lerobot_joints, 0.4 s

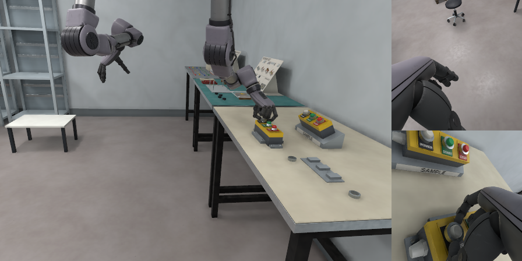R joints 8 -3 60 -37 -85 118, 392 -349 862, 0 1 -100, -32 -95 -1, 16, tips 15 25 108, 23 67 110, 5 45 62, -12 43 56, -28 40 51. L joints -27 -4 126 -30 -96 123, 251 345 1023, 39 -8 -92, 49 -82 28, 96, tips 15 12 123, 26 -105 124, 5 -106 125, -16 -106 122, -40 -102 103. Torso joints 679. Base. Camera -776 -497 1211, 87 36 -34, 39 -92 4
{"right_j1.pos": 8.5, "right_j2.pos": -2.9, "right_j3.pos": 60.3, "right_j4.pos": -36.8, "right_j5.pos": -84.6, "right_j6.pos": 118.1, "right_grip.pos": 16, "right_thumb_x.pos": 14.8, "right_thumb_y.pos": 25.2, "right_thumb_z.pos": 108.4, "right_index_x.pos": 22.7, "right_index_y.pos": 67.0, "right_index_z.pos": 110.0, "right_middle_x.pos": 5.0, "right_middle_y.pos": 44.8, "right_middle_z.pos": 62.5, "right_ring_x.pos": -11.8, "right_ring_y.pos": 42.8, "right_ring_z.pos": 55.6, "right_little_x.pos": -27.7, "right_little_y.pos": 39.8, "right_little_z.pos": 50.8, "left_j1.pos": -27.1, "left_j2.pos": -4.2, "left_j3.pos": 126.1, "left_j4.pos": -29.5, "left_j5.pos": -95.8, "left_j6.pos": 122.9, "left_grip.pos": 100, "left_thumb_x.pos": 15.0, "left_thumb_y.pos": 12.0, "left_thumb_z.pos": 123.1, "left_index_x.pos": 25.9, "left_index_y.pos": -105.4, "left_index_z.pos": 124.4, "left_middle_x.pos": 5.0, "left_middle_y.pos": -106.2, "left_middle_z.pos": 125.3, "left_ring_x.pos": -16.1, "left_ring_y.pos": -106.4, "left_ring_z.pos": 121.7, "left_little_x.pos": -39.7, "left_little_y.pos": -102.0, "left_little_z.pos": 103.2, "t1.pos": 679.0, "forward.pos": 0.0, "left.pos": 0.0, "turn_left.pos": 0.0}

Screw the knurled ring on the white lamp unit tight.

{"right_j1.pos": -7.0, "right_j2.pos": 0.8, "right_j3.pos": 77.0, "right_j4.pos": -36.4, "right_j5.pos": -52.5, "right_j6.pos": 71.9, "right_grip.pos": 21, "right_thumb_x.pos": 14.8, "right_thumb_y.pos": 22.6, "right_thumb_z.pos": 108.4, "right_index_x.pos": 22.8, "right_index_y.pos": 69.9, "right_index_z.pos": 109.2, "right_middle_x.pos": 5.0, "right_middle_y.pos": 44.9, "right_middle_z.pos": 62.4, "right_ring_x.pos": -11.6, "right_ring_y.pos": 42.9, "right_ring_z.pos": 55.6, "right_little_x.pos": -27.5, "right_little_y.pos": 39.8, "right_little_z.pos": 50.7, "left_j1.pos": -27.1, "left_j2.pos": -4.2, "left_j3.pos": 126.1, "left_j4.pos": -29.6, "left_j5.pos": -95.8, "left_j6.pos": 122.9, "left_grip.pos": 100, "left_thumb_x.pos": 15.0, "left_thumb_y.pos": 11.9, "left_thumb_z.pos": 123.1, "left_index_x.pos": 25.9, "left_index_y.pos": -105.4, "left_index_z.pos": 124.4, "left_middle_x.pos": 5.0, "left_middle_y.pos": -106.2, "left_middle_z.pos": 125.3, "left_ring_x.pos": -16.1, "left_ring_y.pos": -106.4, "left_ring_z.pos": 121.6, "left_little_x.pos": -39.7, "left_little_y.pos": -102.0, "left_little_z.pos": 103.2, "t1.pos": 679.1, "forward.pos": -0.1, "left.pos": -0.3, "turn_left.pos": 0.0}
